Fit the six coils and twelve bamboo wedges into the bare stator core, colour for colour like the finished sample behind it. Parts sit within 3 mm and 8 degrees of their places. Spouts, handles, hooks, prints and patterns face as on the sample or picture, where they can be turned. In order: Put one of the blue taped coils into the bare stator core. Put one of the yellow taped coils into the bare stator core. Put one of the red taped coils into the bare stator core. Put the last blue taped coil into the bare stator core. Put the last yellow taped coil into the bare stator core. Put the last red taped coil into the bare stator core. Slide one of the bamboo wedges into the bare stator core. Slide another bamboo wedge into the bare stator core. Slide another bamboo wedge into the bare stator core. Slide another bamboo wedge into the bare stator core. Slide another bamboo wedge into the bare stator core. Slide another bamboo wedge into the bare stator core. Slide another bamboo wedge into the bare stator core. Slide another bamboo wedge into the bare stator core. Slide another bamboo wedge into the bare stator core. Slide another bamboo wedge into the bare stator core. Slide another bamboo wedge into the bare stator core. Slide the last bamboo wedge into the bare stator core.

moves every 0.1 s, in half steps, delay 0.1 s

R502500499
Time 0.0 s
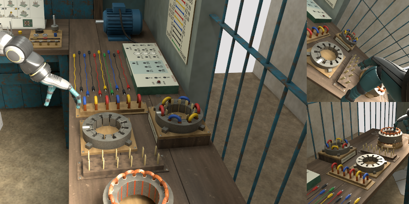C532 R435647472500600500600500505081t513490603i518589604m503590605e332587476

Rm500499500
Ri498500500m500484499
Ri496500500m500463488
Ri496500500m501453468
Ri497500500m502464463
Rm501483472
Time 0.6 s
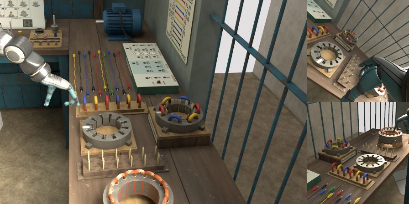C532 R435647472500600500600500505063t513490603i514589604m504541578e332587476

hold
Rm500498494
Rm500500496
B505501503
B517503511
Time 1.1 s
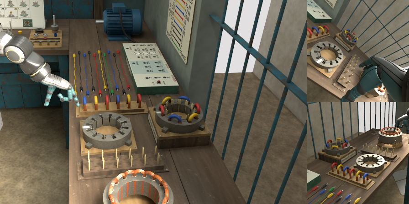C532 R435647473500600500600500506061t513489603i513589604m505536563e332587476

B533507521
B545510529
B552512533
B552512534
B546511530
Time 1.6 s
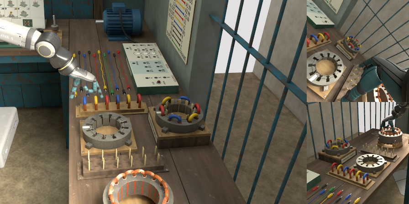C532 R457647491500600500599500516061t513489603i513589604m505537562e354587484

B534508522
B518504511
hold
hold
hold
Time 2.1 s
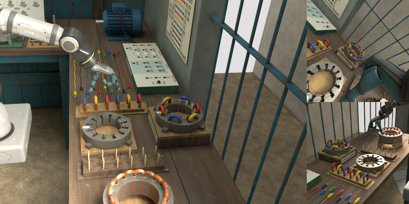C532 R465647499500600500598500520061t513489603i513589604m505537562e363587488

hold
hold
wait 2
R502506499e500506500
R502520499e500520500
R502538499e500536500
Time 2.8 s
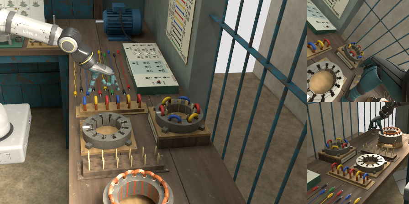C532 R465648499500600500598500520061t513489603i513589604m505537562e363587488

R502554499e500548500
R500562500e503552500
R500558500e500552500
R500554500e500552500
R502548499e500552500
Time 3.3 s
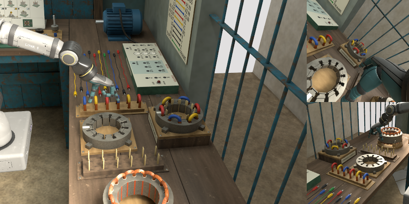C532 R465661499500600500598500520061t513489603i513589604m505537562e363599488

R502538499e497552500
hold
hold
hold
hold
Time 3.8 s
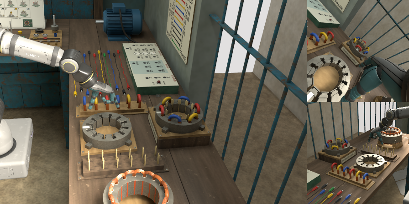C532 R465665499500600500598500520061t513489603i513589604m505537562e363606488

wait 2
R500490503t500506501i500495501
R497480508t500509500i499490498
R486480530t500512495i500488494
R475488553t500513489i500487487
R462498581t500511488i500489489
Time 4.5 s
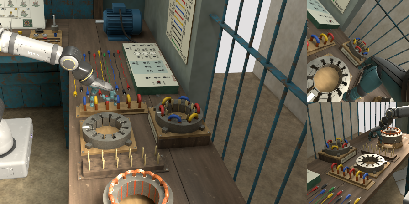C532 R464663502500600500598500519043t513501602i513576601m505537562e361605488

R452500597t500511491i500490493
R445500608t501511495i501490498
R445500614t501509498i501490500
R444500615t501505499i501495500
R444504615i501496500
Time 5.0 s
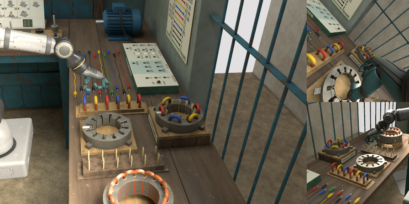C532 R453662524500600500598500519019t514517591i514560592m505537562e354606489

R444514612
R448532605t500501500
R460554585501502502500t500503500
R472574559t500504500
R483580536t500501500i500497499
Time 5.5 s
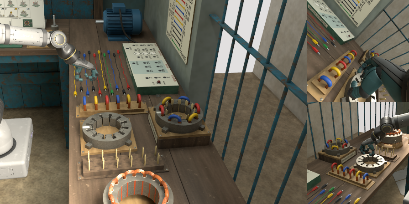C532 R442667545500600499598500519015t514519591i515557592m505537562e355606491

R490576519t500501500i500499500
R495564510i500498499
R500552503t500501500i499501500
R501538502t500501500
R502526499i500501500
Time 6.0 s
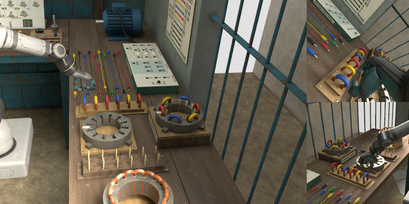C532 R439682550500600500598500518012t514522591i515556591m505537562e361606494

R502514499
hold
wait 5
R503498497
hold
hold
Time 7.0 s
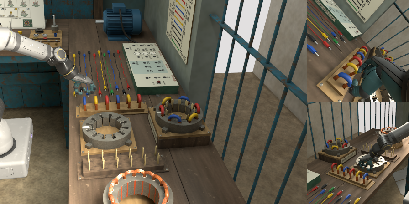C532 R440686550500600500598500519012t514522591i515557591m505537562e362606494

hold
R500514506
R496530511t500503500i500497500
R496540511t500505500i500495500
R498538507
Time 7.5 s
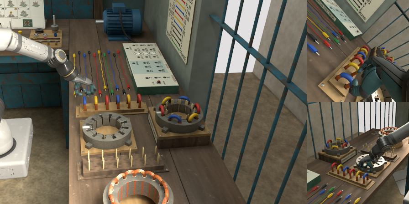C532 R439690552500600500598500519009t514525591i515555592m505536562e365606495

R500526503i501495500
R500516500i501495500
Rt500501500i500495500
Rt500497500i500499500
Rt501500499i500499499
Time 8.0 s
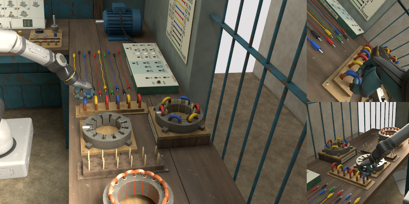C532 R439693552500600500598500519004t514527591i515549592m505536562e368606496

R502498499t501503498i501497498m500500498
R502484499t501506497i501495497m501500497
R502468499500498500500
R503444495500490500500t501506498i501494498m500500497
R506426489500478500500m500500497
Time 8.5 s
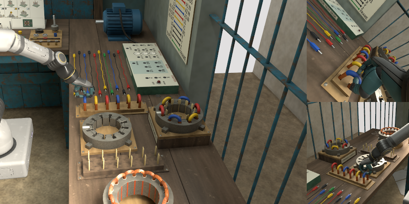C532 R439689552500600500598500520003t515527590i516548591m506536559e365606495

R515418466500468500500
R524420439500460500500t500506498m500500497
R535442409500456500500
R542466390500452500500
R548488379500452500500m500500498
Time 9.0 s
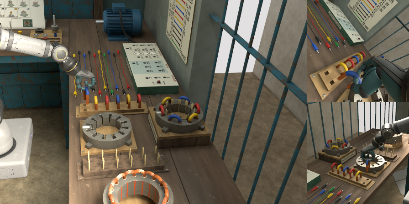C532 R444675538499600500588501547002t514528590i516548592m505537555e356606488

R550496375500452500500
R552500373500452500500
R550500375499452498500m500501499
R548500382499452498500
R543500391499454498500
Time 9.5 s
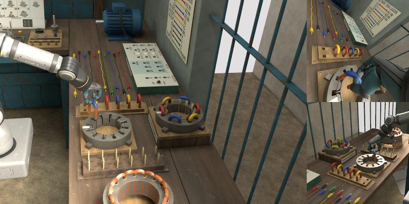C532 R455674512499600500567500575003t514528590i516548592m505537553e365605486

R537500405499454498500
R531502420499454498500
R524508437500456500500
R520514453500460500500
R512518471500472500500
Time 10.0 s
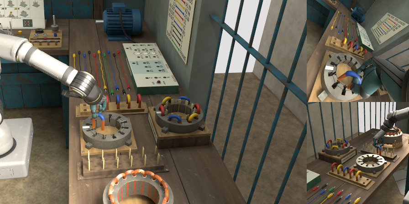C532 R461675495500600500538500592003t514528590i516548592m505537553e382608491

R505518488
hold
hold
hold
hold
hold
